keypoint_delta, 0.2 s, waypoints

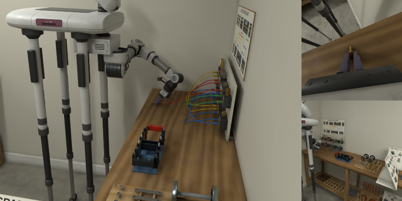R 65 701 1733, -54 82 20, 34 0 94, 12. Base. Camera 717, 1 37 93, 100 -4 0

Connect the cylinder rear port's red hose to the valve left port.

R500502502505500511497500488 B500500500
